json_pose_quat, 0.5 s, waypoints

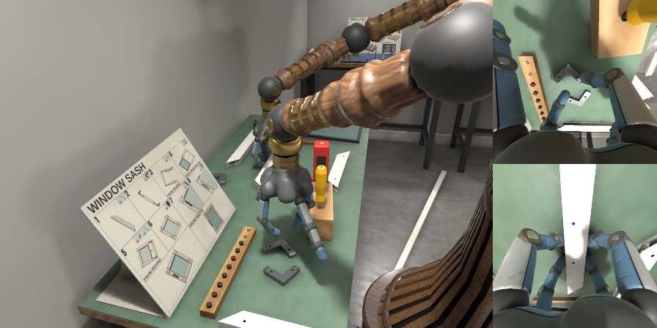R 666 96 17, 0 -3 -100, 84 -54 2, 51, tips 0 -35 177, 35 3 177, 3 35 178, -35 -2 177. L 415 501 78, 1 0 -100, -53 -85 0, 37, tips 0 28 178, 140 0 163, 0 -28 179, -146 0 157. Base. Camera 83 1179 653, 48 -75 -46, -85 -52 -6
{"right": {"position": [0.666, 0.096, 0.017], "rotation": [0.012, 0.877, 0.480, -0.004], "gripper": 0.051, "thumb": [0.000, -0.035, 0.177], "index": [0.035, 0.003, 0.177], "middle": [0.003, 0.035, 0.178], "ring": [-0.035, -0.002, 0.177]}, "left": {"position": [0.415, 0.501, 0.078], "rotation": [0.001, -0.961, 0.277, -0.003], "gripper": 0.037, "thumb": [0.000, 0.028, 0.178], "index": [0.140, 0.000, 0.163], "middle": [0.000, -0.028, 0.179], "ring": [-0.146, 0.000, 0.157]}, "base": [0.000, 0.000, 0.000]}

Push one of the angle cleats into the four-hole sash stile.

{"right": {"position": [0.666, 0.096, 0.016], "rotation": [0.018, 0.877, 0.480, -0.006], "gripper": 0.036, "thumb": [0.002, -0.024, 0.172], "index": [0.016, -0.011, 0.169], "middle": [-0.011, 0.015, 0.168], "ring": [-0.019, 0.011, 0.170]}, "left": {"position": [0.417, 0.505, 0.038], "rotation": [0.002, -0.958, 0.286, 0.003], "thumb": [0.000, 0.029, 0.178], "index": [0.146, 0.000, 0.158], "ring": [-0.147, 0.000, 0.157]}}
